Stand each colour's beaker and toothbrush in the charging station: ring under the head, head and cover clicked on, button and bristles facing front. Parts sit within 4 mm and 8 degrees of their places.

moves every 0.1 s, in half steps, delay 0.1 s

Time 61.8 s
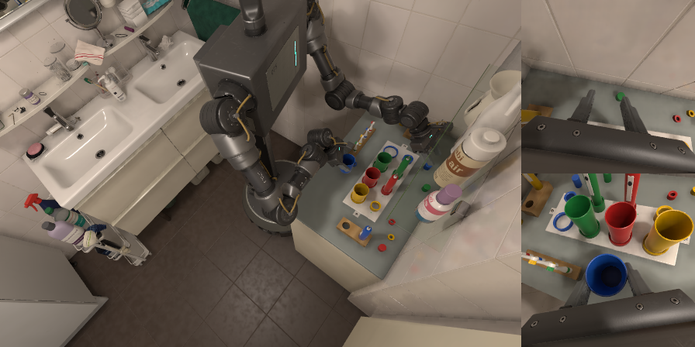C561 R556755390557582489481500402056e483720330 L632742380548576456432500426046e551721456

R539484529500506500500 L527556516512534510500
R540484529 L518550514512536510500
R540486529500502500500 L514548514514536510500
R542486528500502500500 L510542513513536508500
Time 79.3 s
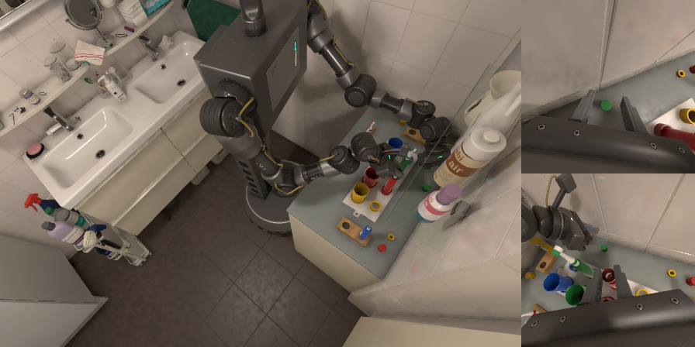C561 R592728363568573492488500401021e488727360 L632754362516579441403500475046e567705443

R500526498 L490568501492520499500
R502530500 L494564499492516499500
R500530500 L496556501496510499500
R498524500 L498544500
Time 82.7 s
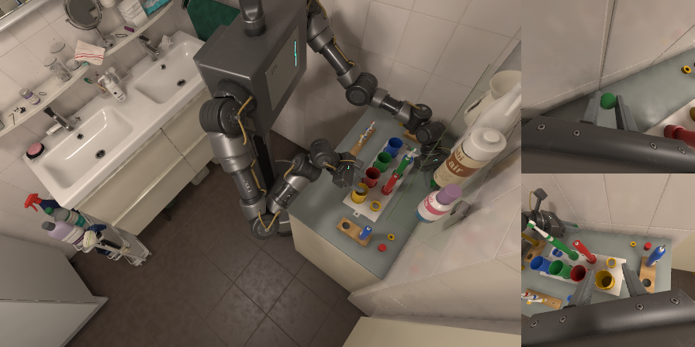C561 R555721349566573482472501404048e468718319 L632760362515576437403500476025e569705445

R472490449500496500500 L517452504498482500500
R479494453500496500500 L515448504500482500500
R484498456498496500500 L511446506500482500500
R488500459498496500500 L507444507500482498500
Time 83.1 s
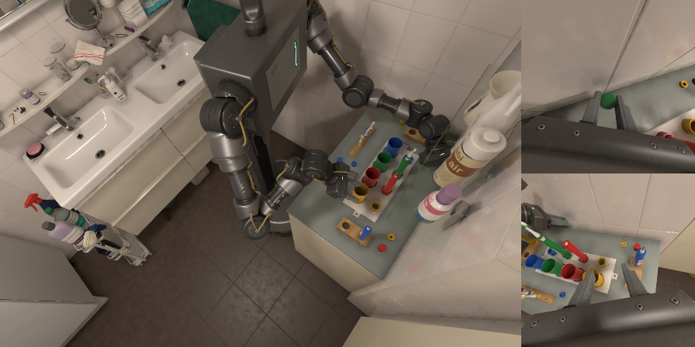C561 R550719339566573484475501403048e460720320 L635751363523576439406500465025e565708445

R492504461498494502500 L503444510500482500500
R494508460500494502500 L498446512500482500500
R498510460500494500500e507520537 L494444513500482500500
R501514462498494500500e512526553 L486446514500482500500
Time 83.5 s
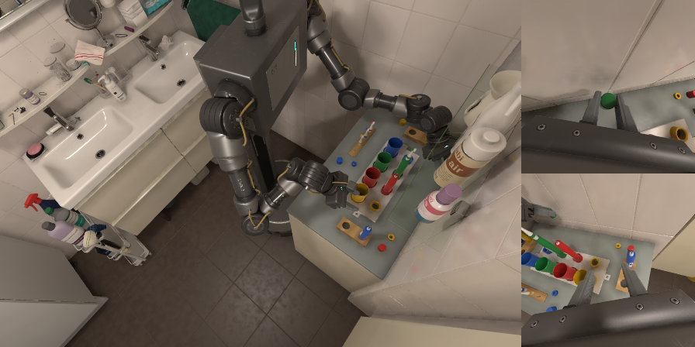C561 R548720332566574487480501402048e460722324 L636740365531576442412500453025e562710444

R501514464498492500500e517528562 L480446515500482500500
R503518465498492502500e524526567 L474448518500482500500
R505520467500492500500e530522568 L469448521500484500500
R509526466500490502500e538518569 L463450522500482500500
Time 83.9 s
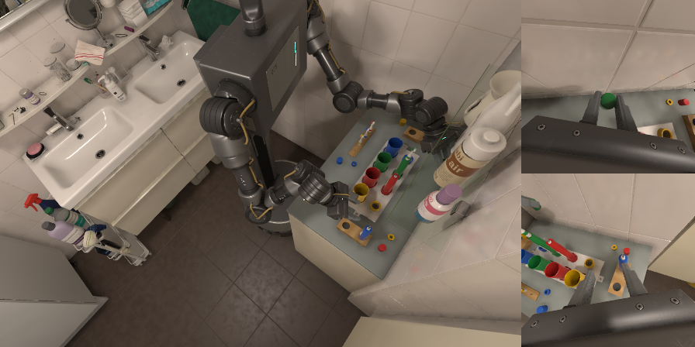C561 R549723325567574490485500401048e463727336 L632729368537576446418500443025e557713443

R510528468498488502500e544514568 L457452522500482500500
R514532470498486502500e550508566 L449454524500482500500
R514534474498486500500e556502563 L445456524500482500500
R517538475500484500500e559496560 L445462522500484500500
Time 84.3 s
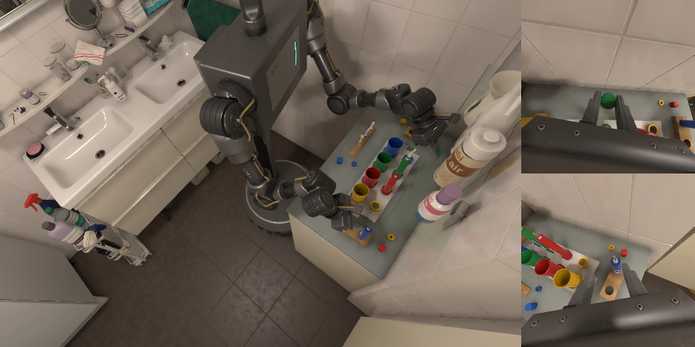C561 R551729319567574496494501400048e472730349 L622719373544575451426500433025e552717445

R519542479498482500500e565490555 L445468522500484500500
R522546483498480502500e568484553 L446474520500486502500
R521550489498478502500e567478547 L452480519502488502500
R521554495500476502500e561476534 L462492514500492502500
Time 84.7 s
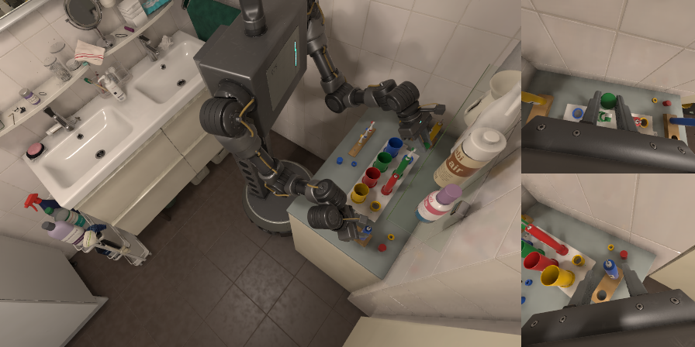C561 R555737315567574505507500400048e485728361 L612713377549575456433500425025e550720450

R524556499500478500500e550476511 L473504510500494500500
R523552503498484500500e540480498 L485508506
R519546503e534482499
R510530503e523488503
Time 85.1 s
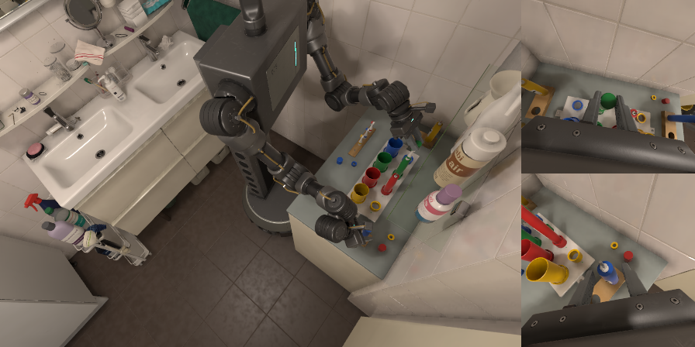C561 R559748315566574514521500402048e496723364 L607713379550576458436500423025e551721454

hold
hold
R498500500
hold
